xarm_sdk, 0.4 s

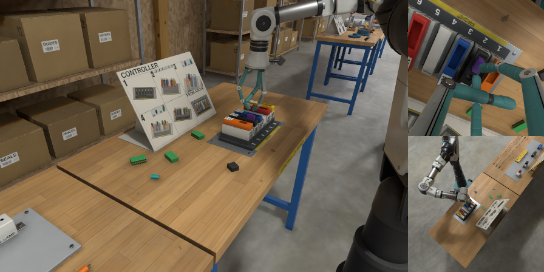R 339 -481 999, 0 1 -100, 34 94 1, 38, tips 0 53 154, 9 6 199, -10 7 199. Base. Camera 288 504 1398, 20 -86 -48, -97 -24 2
arm.set_servo_cartesian([338.6, -481.4, 998.5, 179.4, 0.0, 159.9])
arm.set_gripper_position(186)
arm.move_thumb(0.0, 53.4, 154.0)
arm.move_index(9.4, 5.7, 199.5)
arm.move_middle(-10.2, 6.6, 199.2)
base.move(0.0, 0.0, 0.0)

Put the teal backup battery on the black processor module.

arm.set_servo_cartesian([379.3, -427.5, 1008.1, 178.3, 3.6, 170.5])
arm.move_thumb(0.0, 53.5, 153.9)
arm.move_index(9.3, 5.8, 199.3)
arm.move_middle(-10.1, 6.7, 199.3)
base.move(-0.1, -0.1, 0.0)
